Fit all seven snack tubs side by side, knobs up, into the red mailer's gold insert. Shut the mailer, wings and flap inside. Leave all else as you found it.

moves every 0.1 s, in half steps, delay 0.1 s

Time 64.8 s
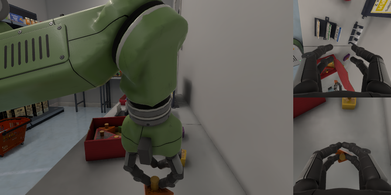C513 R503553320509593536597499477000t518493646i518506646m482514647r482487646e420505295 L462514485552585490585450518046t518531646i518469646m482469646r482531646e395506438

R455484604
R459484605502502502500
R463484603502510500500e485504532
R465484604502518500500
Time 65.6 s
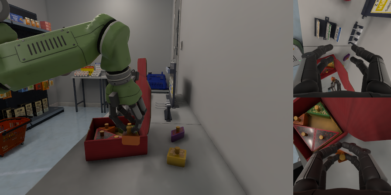C513 R487546365515593534591500460000t518493646i518506646m482514647r482487646e411505308 L462514485552585490585450518046t518531646i518469646m482469646r482531646e395506438

R474498597502540500500
R474502599502538498500
R474516595502536498500
R476530587502532498500
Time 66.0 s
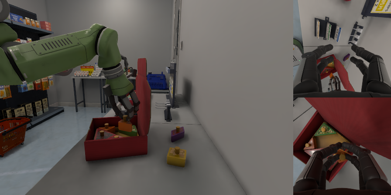C513 R482546386524593528576500435000t518493646i518506646m482514647r482487646e410502318 L462514485552585490585450518046t518531646i518469646m482469646r482531646e395506438

R484540558502522500500
R492538527500512500500
R497524506
R498508498
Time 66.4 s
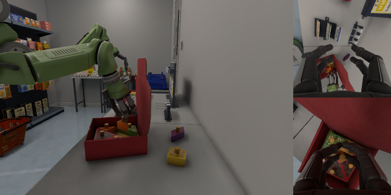C513 R479554400529593523564500423000t518493646i518506646m482514647r482487646e410502326 L461515485552585490585450518046t518531646i518469646m482469646r482531646e395506438

hold
hold
hold
hold
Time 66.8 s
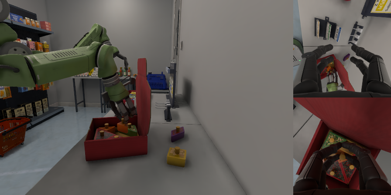C513 R479555399529593523564499423000t518493646i518506646m482514647r482487646e410503327 L462514485552585490585450518046t518531646i518469646m482469646r482531646e395506438

hold
R499496496
hold
hold
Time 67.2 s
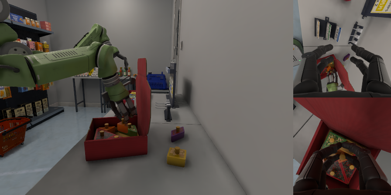C513 R479555400529593523564500423000t518493646i518506646m482514647r482487646e410503326 L462514485552585490585450518046t518531646i518469646m482469646r482531646e395506438

hold
R498510498500500498500
R498524498
R496532497
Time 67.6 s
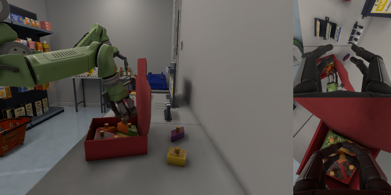C513 R479555399529593524564499423000t518493646i518506646m482514647r482487646e410503326 L461514485552585490585450518046t518531646i518469646m482469646r482531646e395506438

R498532498
R498530498
R498526498
R498522498
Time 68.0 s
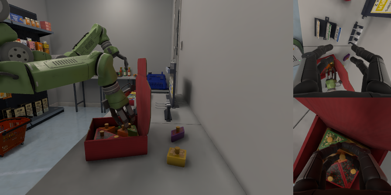C513 R479562399529593523564499423000t518493646i518506646m482514647r482487646e410506326 L462514485552585490585450518046t518531646i518469646m482469646r482531646e395506438

R498516498
R498508498
hold
hold
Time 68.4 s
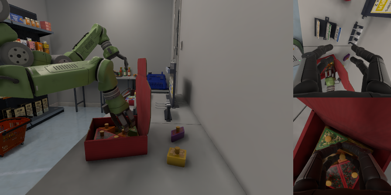C513 R479566399530593523564499423000t518493646i518506646m482514647r482487646e410507326 L462514485552585490585450518046t518531646i518469646m482469646r482531646e395506438

hold
Rt500501500i500498499m500496498r500504499
Rt500495501i500504500m500500499r500500499
Rt500489501i500511501m500504500r500495500
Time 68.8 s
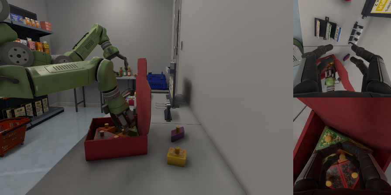C513 R479566399530593524564499423000t518493646i518506646m482514647r482487646e410507326 L462514485552585490585450518046t518531646i518469646m482469646r482531646e395506438

Rt500488500i500513500m500505500r500493500
Rt500491500m500505500r500493500
Ri500506500r500496500
Rr500499500
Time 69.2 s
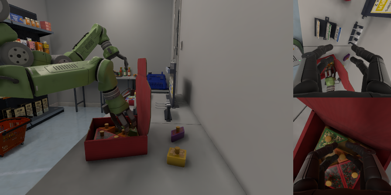C513 R479566399530593524564499423020t518481646i518518646m482519647r482481646e410507326 L461514485552585490585450518046t518531646i518469646m482469646r482531646e395506438

hold
R498488498
R498468498
R500450486
